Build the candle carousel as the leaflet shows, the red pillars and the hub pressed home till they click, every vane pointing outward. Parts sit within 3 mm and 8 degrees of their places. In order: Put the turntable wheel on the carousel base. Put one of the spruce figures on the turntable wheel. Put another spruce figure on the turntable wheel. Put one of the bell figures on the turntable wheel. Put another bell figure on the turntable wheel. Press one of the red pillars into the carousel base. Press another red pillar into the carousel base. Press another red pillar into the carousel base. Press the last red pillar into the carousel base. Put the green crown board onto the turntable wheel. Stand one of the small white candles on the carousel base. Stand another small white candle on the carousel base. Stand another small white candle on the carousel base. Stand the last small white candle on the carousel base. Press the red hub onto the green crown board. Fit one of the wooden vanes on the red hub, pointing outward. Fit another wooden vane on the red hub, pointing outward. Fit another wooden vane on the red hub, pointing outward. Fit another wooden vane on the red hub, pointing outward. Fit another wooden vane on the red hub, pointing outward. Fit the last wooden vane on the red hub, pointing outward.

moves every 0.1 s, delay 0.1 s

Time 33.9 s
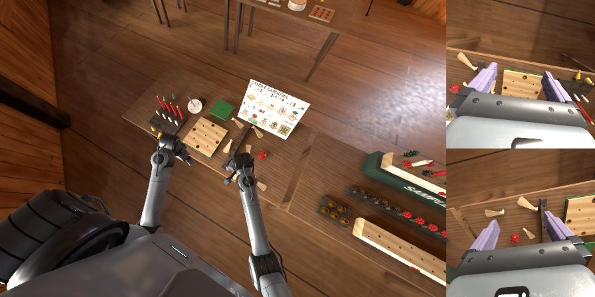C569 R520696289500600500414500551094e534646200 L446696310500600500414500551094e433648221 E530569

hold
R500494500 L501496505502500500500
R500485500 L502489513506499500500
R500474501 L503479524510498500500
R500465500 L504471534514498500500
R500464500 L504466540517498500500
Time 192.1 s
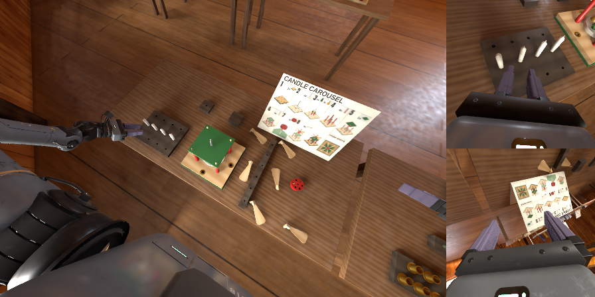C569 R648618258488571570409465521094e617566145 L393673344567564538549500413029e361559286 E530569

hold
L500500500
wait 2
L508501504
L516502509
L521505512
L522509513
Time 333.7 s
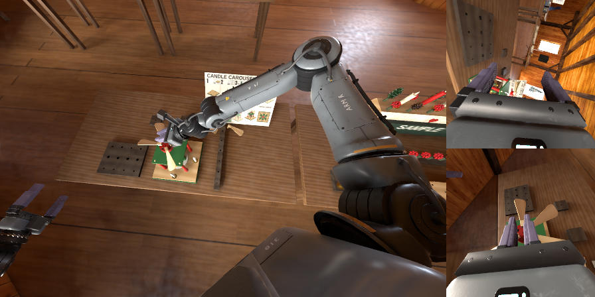C569 R434638315418557510512500599017e558565328 L344640263509531595503405531093e394599147 E465569

B502512463
B503514456
B504515449
B504517443
B504520437
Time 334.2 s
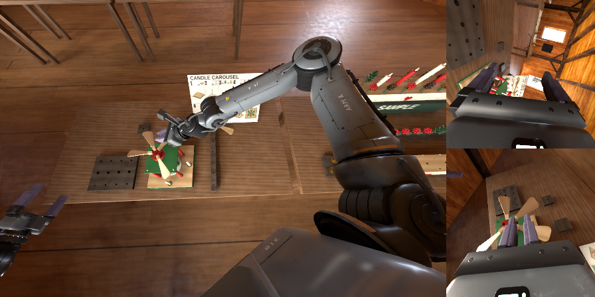C569 R434638315418557510512500599017e557565328 L344640263509531595503405531093e394599146 E465569

B505521432
B506522428
B506523425
B506524422
B506525420
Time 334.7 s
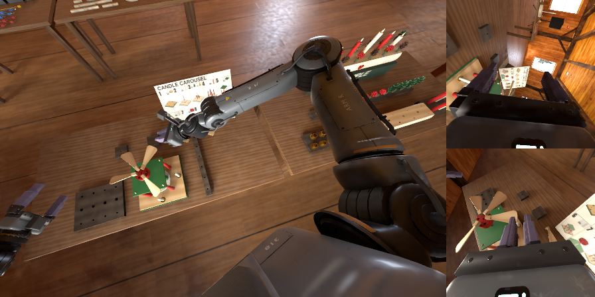C569 R434638315418557510512500599017e560565327 L344640263509531595503405531093e391599150 E465569

B506525419
B506525419
B506524421
B506524422
B506523425
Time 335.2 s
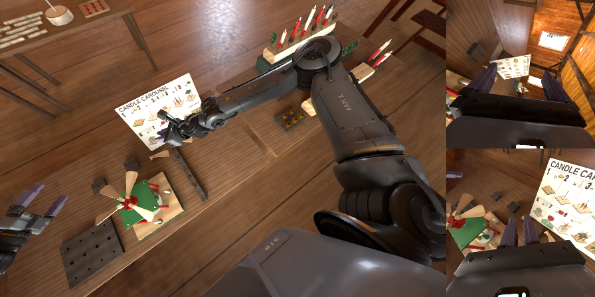C569 R434638315418557510512500599017e560565327 L344640263509531595503405531093e391599150 E465569

B506522428
B505521433
B505520438
B504518444
B503515449
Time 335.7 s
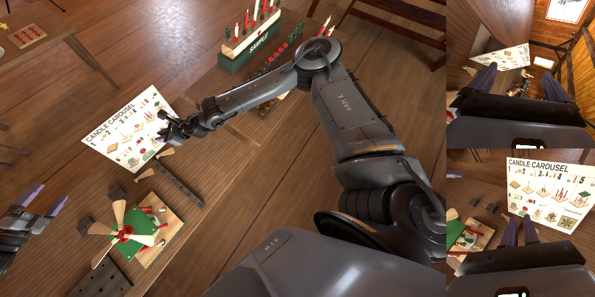C569 R434638315418557510512500599017e557565328 L344640263509531595503405531093e394599146 E465569

B503513456
B503511464
B502509472
B501506480
B500504488
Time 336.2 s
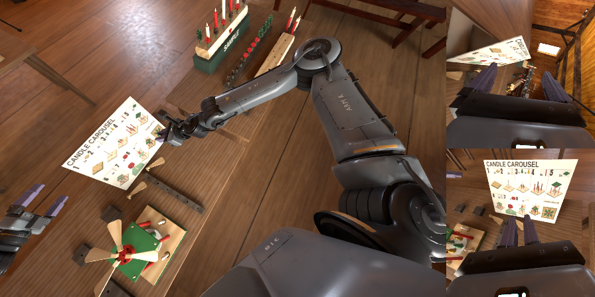C569 R434638315418557510512500599017e557565328 L344640263509531595503405531093e394599146 E465569

hold
hold
hold
hold
hold
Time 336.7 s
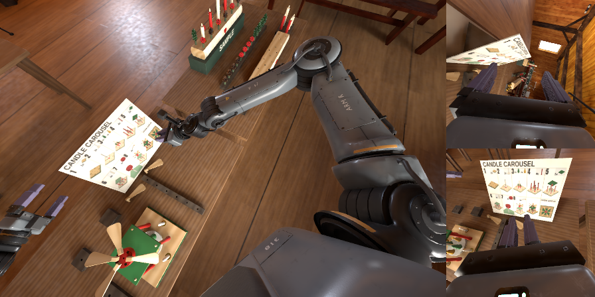C569 R434638315418557510512500599017e557565328 L344640263509531595503405531093e394599146 E465569

hold
R500502500 L500502500
R500507500e500507500 L500507500e500507500
R500513500e500513500 L500513500e500513500
R501518500e500518500 L501518500e500518500
R500522500e500521500 L500521500e500520501
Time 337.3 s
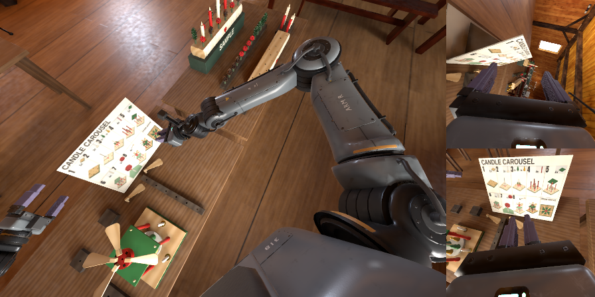C569 R434639315418557510512500599017e557567328 L344641263509531595503405531093e394601146 E465569

R500524500e499523500 L500524500e500521501
R500522500e500521500 L500523500e500521501
R500520500e500520500 L500520500e500521500
R500520500e500520500 L500519500e500520500
R500518500e500519500 L500519500e500519500
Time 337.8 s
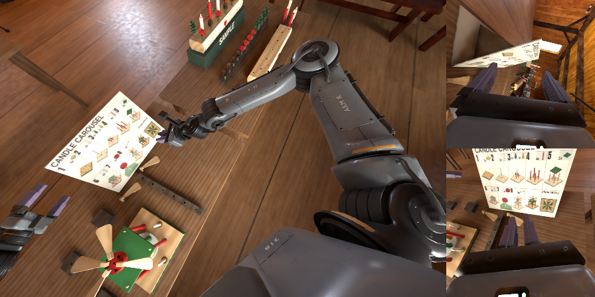C569 R434640315418557510512500599017e557567328 L344642263509531595503405531093e395601146 E465569

R500519500e500519500 L500519500e500519500
R500519500e500519500 L500519500e500519500
R500518500e500518500 L500517500e500518500
R500518500e500518500 L499518500e500518500
R500519500e500519500 L500520500e500519500
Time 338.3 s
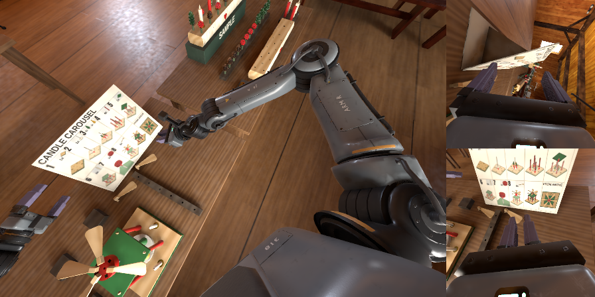C569 R434640315418557510512500599017e557568328 L344642263509531595503405531093e395601147 E465569

R500519500e500519500 L500519500e500519500
R500518500e500519500 L500518500e500519500
R500518500e500519500 L500518500e500519499
R500519500e500520500 L500520500e500520499
R500520500e500520500 L500520500e500520500
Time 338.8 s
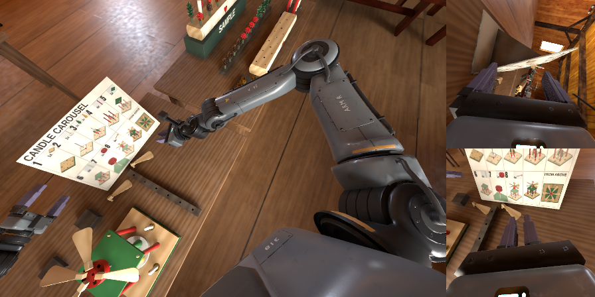C569 R434640315418557510512500599017e557567328 L344642263509531595503405531093e394601146 E465569

R500517500e500518500 L500516500e500518499
R500511500e501513500 L500511500e499514498
Le500508499
hold
hold
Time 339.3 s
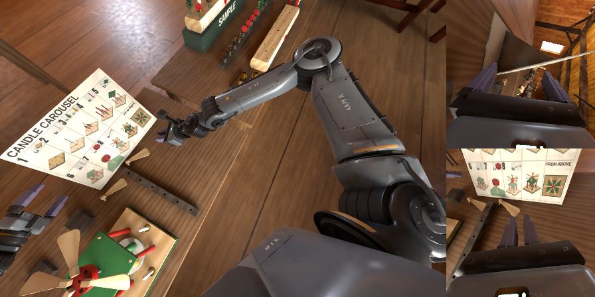C569 R434638315418557510512500599017e557565328 L344640263509531595503405531093e394599146 E465569

R500502500
hold
hold
E512500
E536500
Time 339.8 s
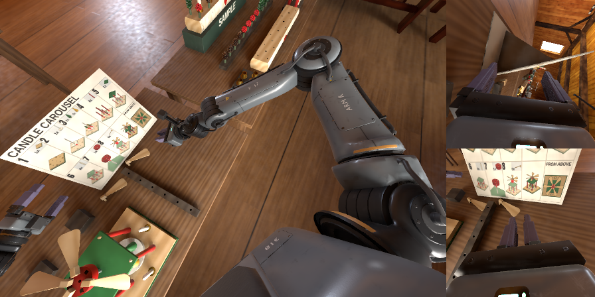C569 R434638316418557510512500599017e557565328 L344640263509531595503405531093e394599146 E465569

E568500
E600500
E625500
E642500
E647500
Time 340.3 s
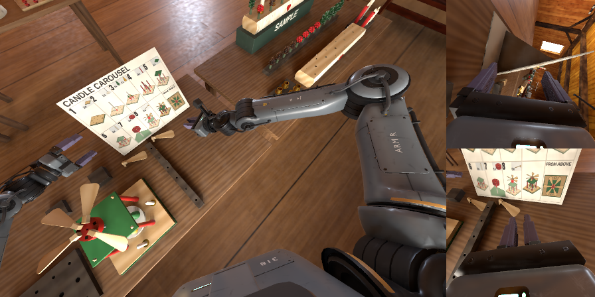C569 R486638338435557551562500579017e598565285 L382640340557531576519405525093e364599214 E496569

E641500
E623500
E596500
E561500
hold
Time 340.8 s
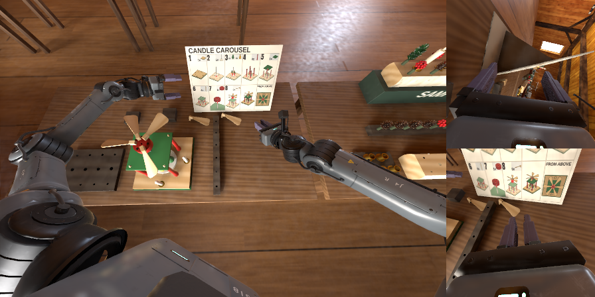C569 R548638328476557578596500529017e610565221 L463640388590531531530405510093e377599295 E531569

hold
hold
hold
hold
hold
R508497494500502502500 L500502498501503502460
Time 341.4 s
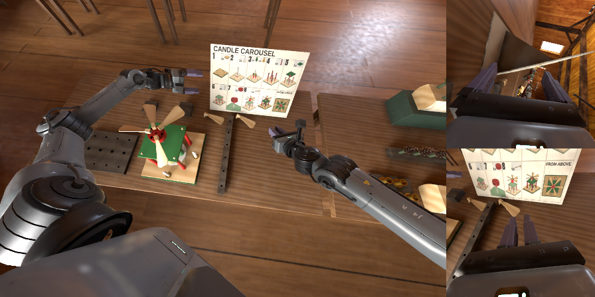C569 R554638324481557580597500523017e609565213 L474640391592531524530405508093e381599303 E535569

R517493487499503505500 L501504496503507503460
R528489480498505508500 L501505493504511504460
R535487475498506509500 L501507490505514506460
R539485472499507510500 L501507490506515507460
R539484471499508511500e512494451 L500507490507516506460
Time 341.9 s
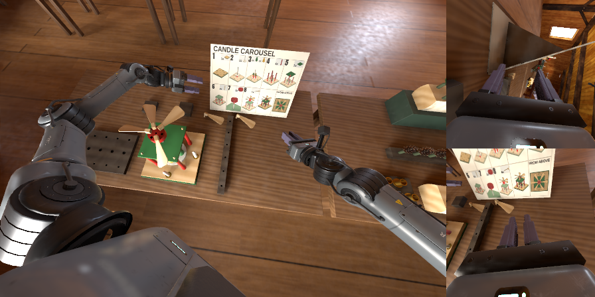C569 R570632312481556581598515513017e616564194 L474643387592539508539408493050e386595309 E535569

R540484470499508512500e508493453 L500507490508516506469
R540484471499507512500 L500507490508516506500
R540484471500507511500 L500507490507517505500
R540483471500508511500 L500507490508517504500
R540484471500508511500 L501507490509516504500
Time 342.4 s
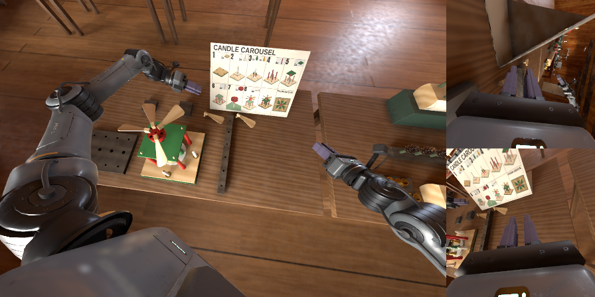C569 R592622296481552583593537498017e618561167 L474646381587547486541415466019e397587319 E535569

R540484471501507512500e495500457 L500508490509516503500
R541484470501507512500e493500459 L499508490509516503500
R541483471501508511500e491502463 L500507491509516502500
R540484471502508511500e490504465 L500507491509517502500
R540483471503507511500 L500507491509516501500
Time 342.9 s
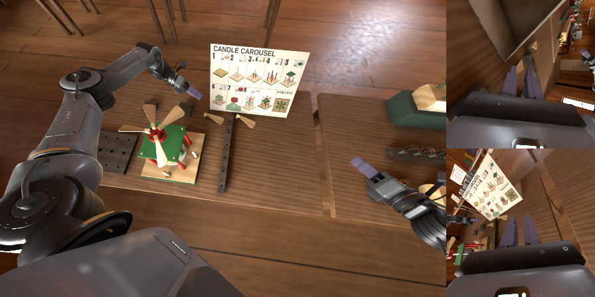C569 R614613279483546587581556486017e613563145 L473651376578555470530425440019e409581325 E535569

R541483472502507511500 L499507491509516501500
R541483471502508511500 L498508491509516500500
R541483471503508511500 L499508493509516499500
R540483471504508511500 L499509492509516499500
R540484471504507510500 L500509493509516498500
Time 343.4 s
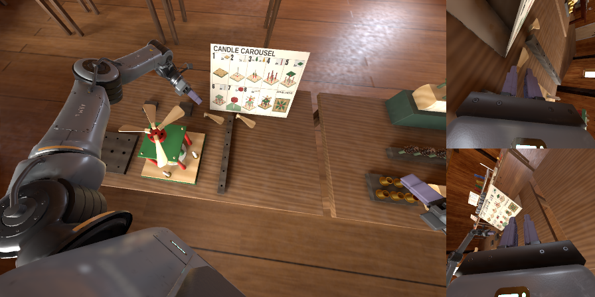C569 R637604263487538592565573479017e607565132 L473655372567561458508438422019e418576328 E535569

R539484473504507510500 L499509494509516498500
R533486477503506508500 L499509496509516497500
R525489483503505506500 L499509497508516497500
R516494489 L499508498507513497500
R509497494501501501500 L500507498505510497500
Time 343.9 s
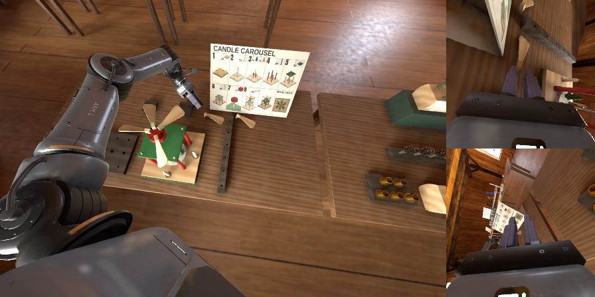C569 R652597251492531595553582478017e604566127 L472660369557565449480451415019e426575329 E535569

R503499498 L499507499503506498500
L500507499
hold
R500500500
hold
